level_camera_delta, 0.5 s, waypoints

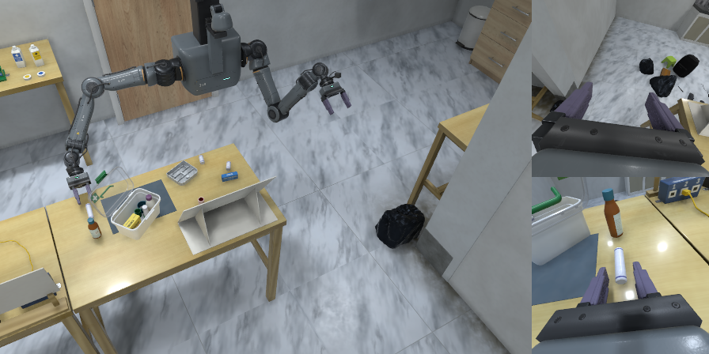R -780 1620 1295, 40 44 -81, -90 0 -44, 44. L 399 1344 1667, 45 50 -74, -85 0 -52, 94. Base. Camera 2465, 2 74 67, 100 -3 0

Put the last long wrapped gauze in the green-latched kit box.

R509523488500501500500 L500500500 B500500500
